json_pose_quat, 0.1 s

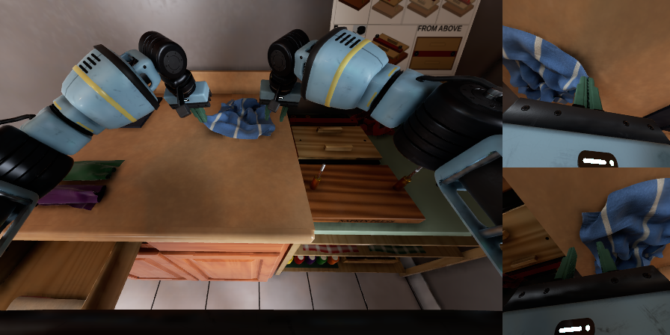R 708 -78 950, 32 2 -95, 7 100 5, 38. L 689 159 957, 35 -12 -93, 7 99 -10, 1. Base. Head 0 49. Camera 209 0 1259, 66 0 -75, 0 -100 0
{"right": {"position": [0.708, -0.078, 0.950], "rotation": [0.161, 0.041, 0.986, 0.018], "gripper": 0.038}, "left": {"position": [0.689, 0.159, 0.957], "rotation": [0.182, 0.027, 0.981, -0.057], "gripper": 0.001}, "base": [0.000, 0.000, 0.000], "head": [0.001, 0.848]}

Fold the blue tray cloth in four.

{"right": {"position": [0.706, -0.077, 0.949], "rotation": [0.156, 0.045, 0.987, 0.017]}, "left": {"gripper": 0.000}, "head": [0.003, 0.848]}
